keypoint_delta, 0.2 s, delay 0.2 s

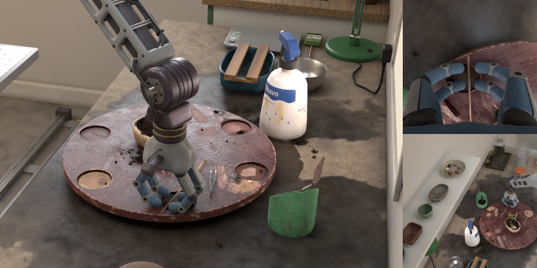R -43 751 1029, -1 100 0, -91 0 41, 16, tips 18 -16 130, 18 16 131, -18 16 131, -18 -16 130. Camera 786, 1 50 86, 100 -2 0

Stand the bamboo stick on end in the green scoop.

R500503501504501498496501502t500501500i500500500m500499500r500501500
